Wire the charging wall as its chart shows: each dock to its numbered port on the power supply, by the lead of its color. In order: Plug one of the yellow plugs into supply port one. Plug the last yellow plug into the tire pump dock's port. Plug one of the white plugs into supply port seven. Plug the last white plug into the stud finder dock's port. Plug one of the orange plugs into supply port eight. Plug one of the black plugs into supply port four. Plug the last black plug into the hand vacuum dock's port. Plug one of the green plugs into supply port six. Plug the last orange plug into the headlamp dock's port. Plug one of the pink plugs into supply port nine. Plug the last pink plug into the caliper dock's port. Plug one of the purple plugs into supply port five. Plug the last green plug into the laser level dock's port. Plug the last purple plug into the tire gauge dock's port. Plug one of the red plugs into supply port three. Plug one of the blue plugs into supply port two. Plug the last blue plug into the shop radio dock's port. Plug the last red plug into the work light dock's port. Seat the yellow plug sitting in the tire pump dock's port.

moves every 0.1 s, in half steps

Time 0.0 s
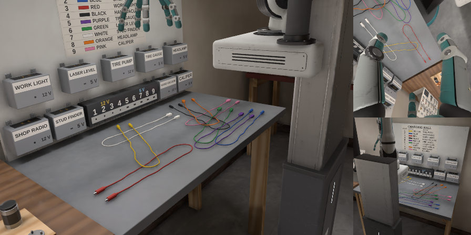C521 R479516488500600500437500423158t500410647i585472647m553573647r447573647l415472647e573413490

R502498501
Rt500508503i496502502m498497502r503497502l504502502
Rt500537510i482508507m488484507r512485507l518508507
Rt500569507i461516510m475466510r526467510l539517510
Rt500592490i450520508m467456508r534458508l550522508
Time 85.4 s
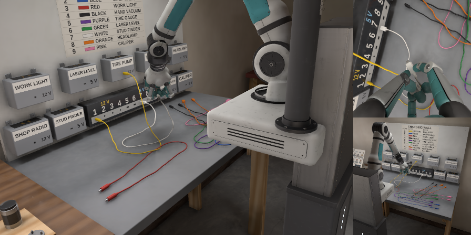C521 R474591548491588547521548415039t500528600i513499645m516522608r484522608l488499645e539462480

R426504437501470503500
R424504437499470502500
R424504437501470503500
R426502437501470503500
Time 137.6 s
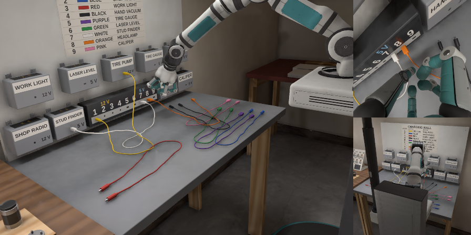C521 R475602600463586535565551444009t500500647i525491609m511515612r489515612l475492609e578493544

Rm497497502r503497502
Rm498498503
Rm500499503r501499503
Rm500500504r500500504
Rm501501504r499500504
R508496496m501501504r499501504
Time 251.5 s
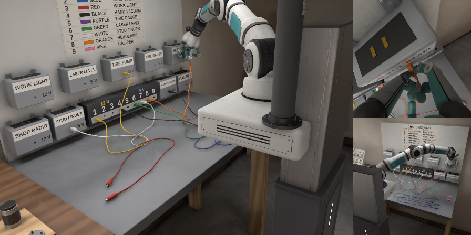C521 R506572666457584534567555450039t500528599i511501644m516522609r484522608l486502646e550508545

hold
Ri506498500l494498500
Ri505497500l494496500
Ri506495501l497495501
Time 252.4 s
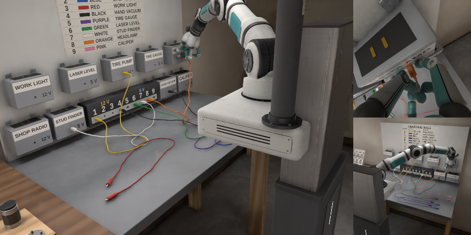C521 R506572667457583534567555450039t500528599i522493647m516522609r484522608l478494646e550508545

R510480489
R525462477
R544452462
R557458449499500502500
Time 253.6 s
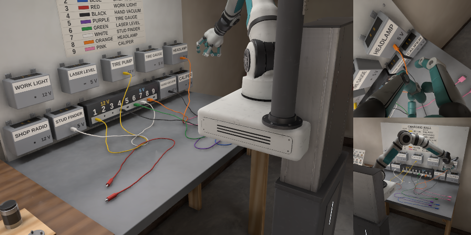C521 R534564646453570554531571437039t500528599i522493647m516522609r484522608l478494646e563474521

R535512472503534509500
R532518473502534507500
R529520476501534504500
R528524478499534502500
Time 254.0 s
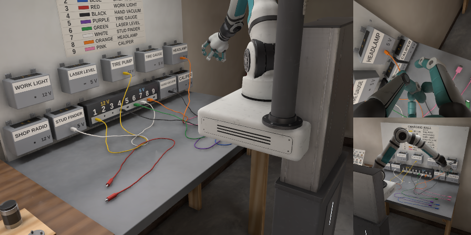C521 R541568641465566566509573432039t500528600i522493647m516522609r484522608l478494646e563470515

R527528482498536499500
R525532483494536498500
R522536484492534497500
R522538486491534495500
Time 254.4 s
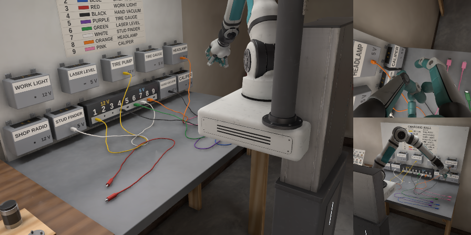C521 R547575638484569571491571430039t500528599i522493647m516522609r484522608l478494646e561469513

R520544490491534495500
R518546491491534495500
R520546492492534493500
R517544493492534493500
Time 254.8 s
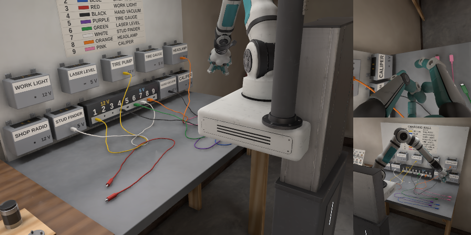C521 R552586636505574567476566429039t500528600i522493647m516522609r484522608l478494646e558472518

R517544493489534494500
R516544495489532494500
R518544496487532496500
R518544496484532497500
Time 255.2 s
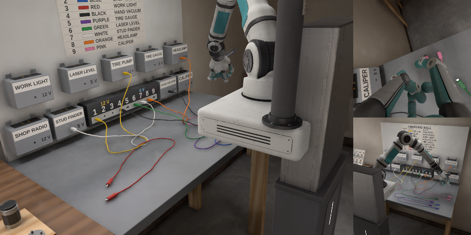C521 R557596635524579557460561432039t500528599i522493647m516522609r484522608l478494646e554478525

R516552495486530497500
R515564494485526499500
R509572497489516501500
R505572497496508501500
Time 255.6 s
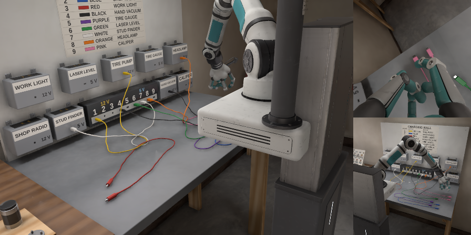C521 R560611634534584543448554434039t500528600i522493647m516522609r484522608l478494646e552489534

R503558497
R501540496
R501522498
R501510498
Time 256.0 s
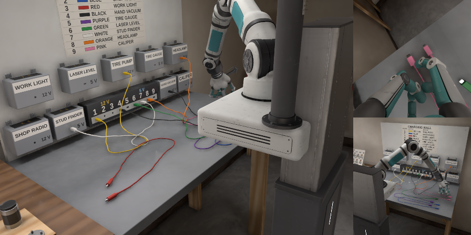C521 R560621634534584542447554435039t500528599i522493647m516522609r484522608l478494646e551495538

hold
hold
hold
R508508507
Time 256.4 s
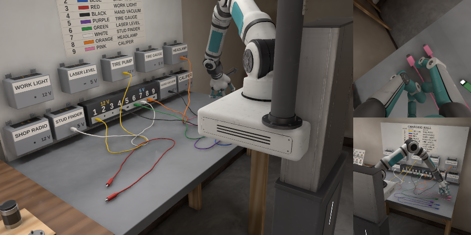C521 R560622634534584542447554435039t500528600i522493647m516522609r484522608l478494646e551495538

R514518515
R516524516500502500500
R511524512
R507522504
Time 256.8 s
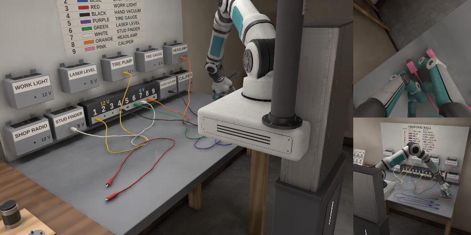C521 R563628638535584542447554435039t500528599i522493647m516522609r484522608l478494646e552500541

R503518499
R501508498
hold
hold
hold
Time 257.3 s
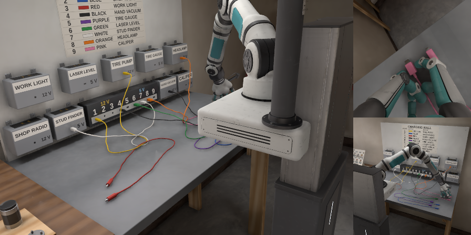C521 R563629638535584542447554435039t500528600i522493647m516522609r484522608l478494646e552502543

Ri494502500l506501500
Ri493502499l507502500
Ri492502499l507502499
Ri491503497l509503497
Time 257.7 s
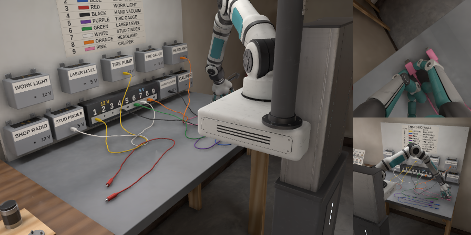C521 R563629638535584542447554435039t500528600i516495646m516522609r484522608l484495647e552502542

Ri491503496l510503496
Ri490503496
Ri491502496
Rl509501496
hold
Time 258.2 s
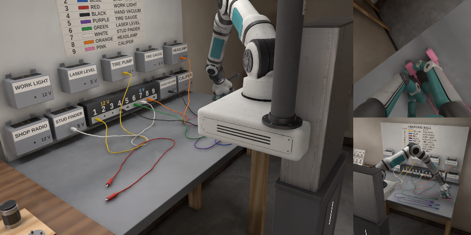C521 R563629638535584542447554435039t500528600i515496647m516522609r484522608l485496647e552502542

hold
Ri487503493l513503493
hold
hold
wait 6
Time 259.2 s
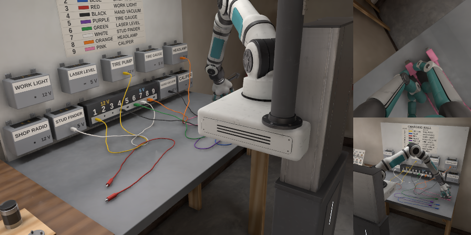C521 R563629638535584542447554435039t500528600i514497647m516522609r484522608l485497647e552502542

R499478497
R499456497
R501444498
R501452496
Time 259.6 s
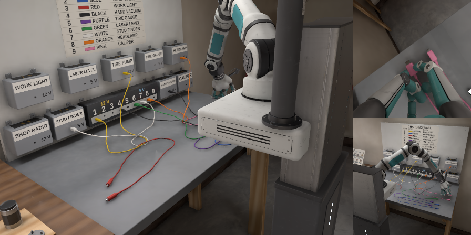C521 R563624638535584542447554435039t500528599i514498646m516522609r484522608l485498647e552497540

R501470498
R501488498
hold
hold
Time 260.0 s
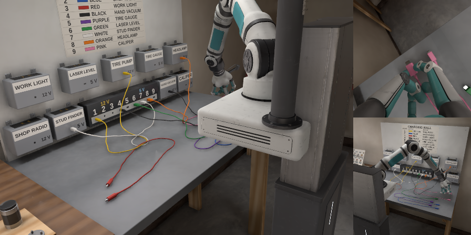C521 R563618638535584542447554435039t500528600i514498646m516522609r484522608l485498647e553495538

R492482491504492499500
R484466484507482498500
R477450480508476496500
R472442476508470494500
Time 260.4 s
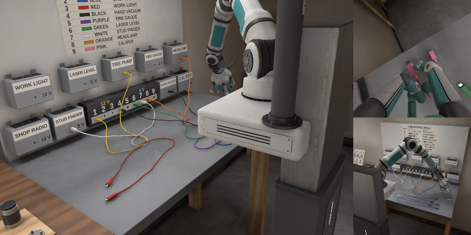C521 R560612636531582549455558432039t500528600i514498646m516522609r484522608l485498647e552489534

R468438475509468497500
R467442474509466499500
R463448471506466500500
R460456470504466499500
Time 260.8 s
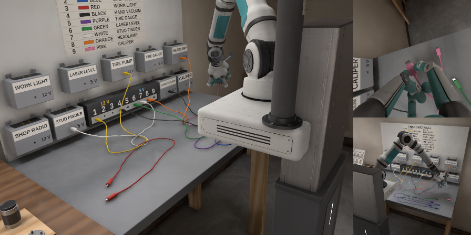C521 R552600630518578560475563427039t500528599i514498646m516522609r484522608l485498647e553477523

R458462469503466499500
R456468468502464501500
R452476467500464500500
R452482467498466499500
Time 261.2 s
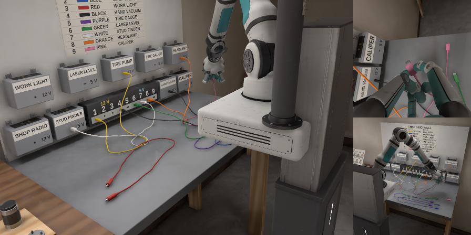C521 R541593624502577564496564423039t500528600i514498646m516522609r484522608l485498647e554471515

R457490471496470499500
R462494475496474499500
R465496478496478499500
R475498481496482501500
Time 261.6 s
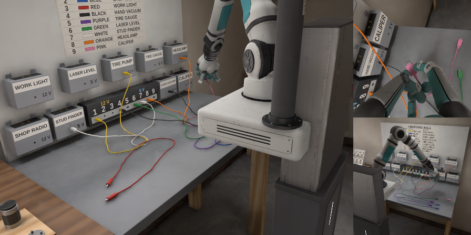C521 R532591618490578561513562423039t500528599i514498646m516522609r484522608l485498647e553468511

R480500485497486501500
R483500488498490499500
R485500489500490500500
R485500489499488502500
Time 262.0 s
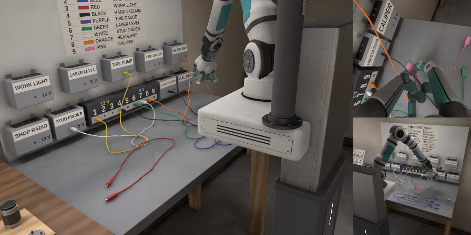C521 R527592616485579559519561423039t500528600i514498646m516522609r484522608l485498647e553468510

R483500488501488503500
R472500482502482501500
R455502470500472500500
R446504465498466499500
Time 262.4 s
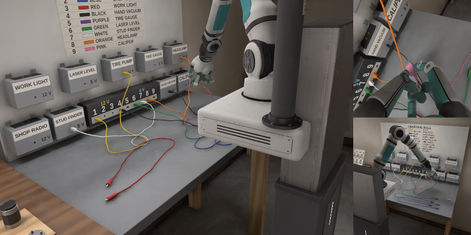C521 R520592611476580555531560427039t500528599i514498646m516522609r484522608l485498647e552467510

R444504465498464499500
R446506467496464499500
R444506471494466498500
R440512478494468498500
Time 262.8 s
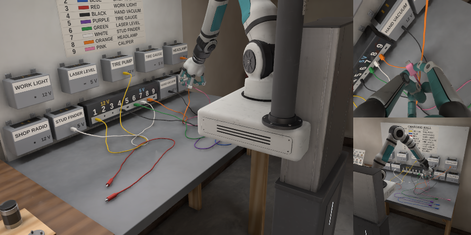C521 R506594604464582545551558436039t500528600i514498646m516522609r484522608l485498647e550468510

R436518483494468498500
R434528497496472499500
R433538511496478499500
R437546525498486499500
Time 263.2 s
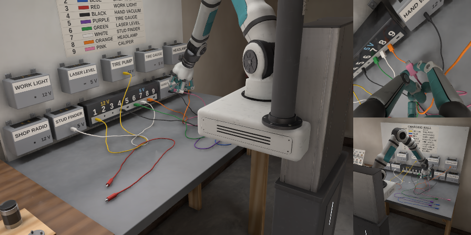C521 R491601603457584533565554446039t500528599i514498646m516522609r484522608l485498647e543474517

R446548537
R451544539502500501500
R456538538
R461528533
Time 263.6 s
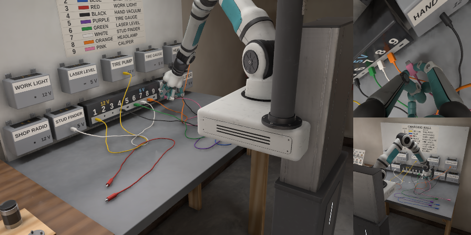C521 R479611611456584532566554448039t500528600i514498646m516522609r484522608l485498647e536485526

R468516527
R480506516
R492500506
hold
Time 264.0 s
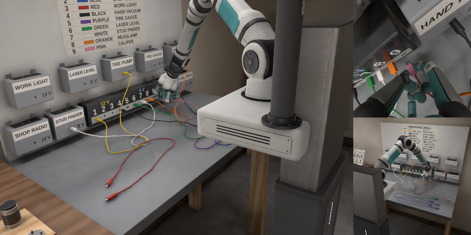C521 R474614616456584533566554448039t500528600i514498646m516522609r484522608l485498647e533490529

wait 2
R503498499
hold
R504498499
hold
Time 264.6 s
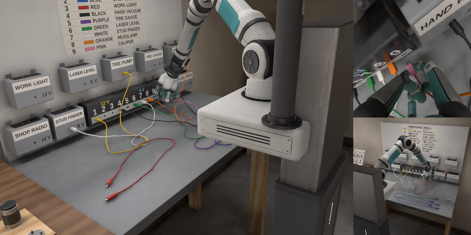C521 R475614616456584533566555448039t500528600i514498646m516522609r484522608l485498647e533490529

hold
hold
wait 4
R500498500
R494496504503504503500
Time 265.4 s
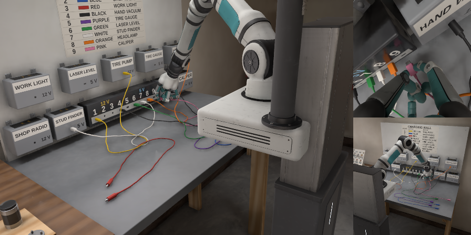C521 R475614616456583533565555448039t500528600i514498646m516522609r484522608l485498647e533490529

R487496508504506506500
R487496508
R491496508
R494498504
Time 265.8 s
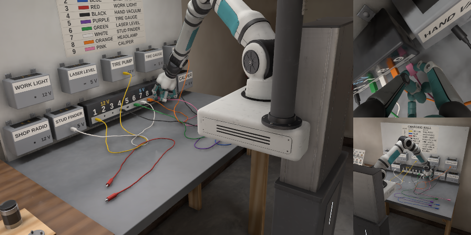C521 R472614618455582535563557447039t500528599i514498646m516522609r484522608l485498647e532491529

R494498504
R496498505
R497498503
R497498501
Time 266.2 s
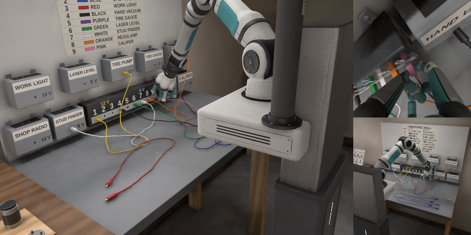C521 R471613619455582536563557447039t500528599i514499646m516522609r484522608l485499646e532492530

R495498503
R492498506
R489498509
R492498510500492500500
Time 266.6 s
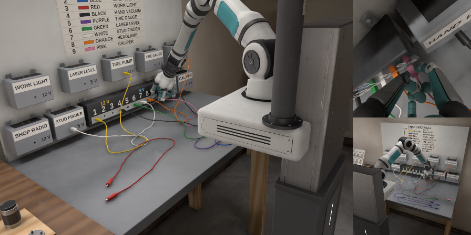C521 R469613620455582535563557448039t500528600i514502645m516522609r484522608l486502645e531493530

R494500511500486500500
R494500506502498501500
R491498501502512501500
R490498499500520500500
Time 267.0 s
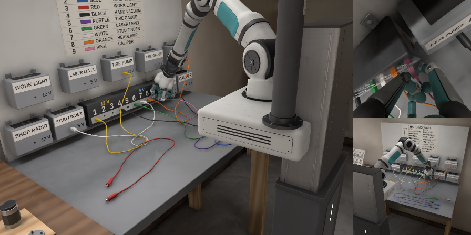C521 R469613621456582536563557447039t500528599i514503645m516522609r484522608l486504645e531494531

R490498499500518500500
R493498502502504501500
R498500506502490501500
R503500503500490500500
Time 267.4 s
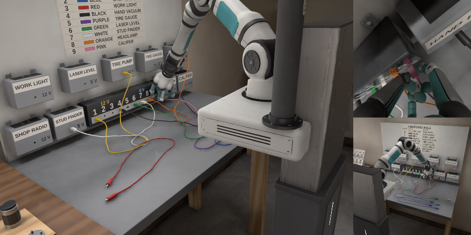C521 R469613621456582536562557446039t500528600i514504645m516522609r484522608l486504645e530494530

R503500499
R501500498
hold
hold
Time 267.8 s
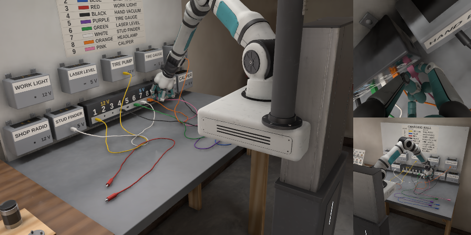C521 R469613620456582536563557446039t500528599i514502645m516522609r484522608l486503645e531493530

R495494503
R491490503
R492494504
R494502504
